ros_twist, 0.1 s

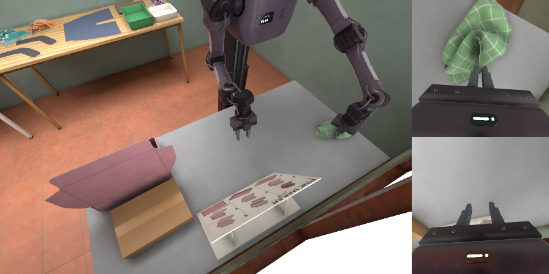R 385 -250 140, 21 0 -98, 16 99 3, 40. L 550 244 45, -7 20 -98, 95 32 0, 8. Base. Camera 774 -606 885, -52 22 -83, 45 89 -4

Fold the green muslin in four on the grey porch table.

right_twist: {linear: {x: 0.000, y: 0.000, z: 0.000}, angular: {x: 0.00, y: 0.00, z: 0.00}}
right_gripper: {position: 0.040}
left_twist: {linear: {x: 0.000, y: 0.000, z: 0.000}, angular: {x: 0.00, y: 0.00, z: 0.00}}
left_gripper: {position: 0.000}
cmd_vel: {linear: {x: 0.000, y: 0.000}, angular: {z: 0.00}}
